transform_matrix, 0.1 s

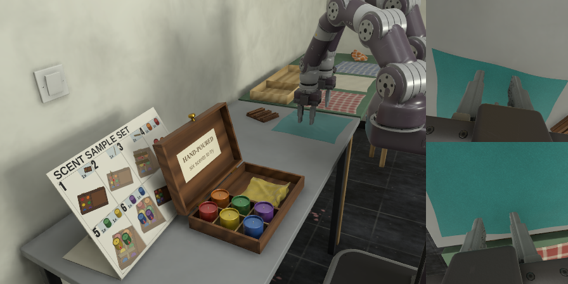R 390 -324 77, 0 1 -100, 100 0 0, 36. L 393 -112 80, 1 0 -100, 100 0 1, 36. Base. Camera 15 1163 650, 49 -75 -45, -85 -52 -6
right matrix: -0.005 1.000 -0.002 0.390 1.000 0.005 0.015 -0.324 0.015 -0.002 -1.000 0.077; gripper: 0.036
left matrix: 0.003 1.000 0.006 0.393 1.000 -0.003 0.004 -0.112 0.004 0.006 -1.000 0.080; gripper: 0.036
base: 0.000 0.000 0.000

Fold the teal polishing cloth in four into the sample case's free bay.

right matrix: -0.005 1.000 -0.003 0.391 1.000 0.005 0.012 -0.323 0.012 -0.003 -1.000 0.077
left matrix: 0.003 1.000 0.005 0.393 1.000 -0.003 0.001 -0.110 0.001 0.005 -1.000 0.080
base: 0.000 -0.031 -0.001
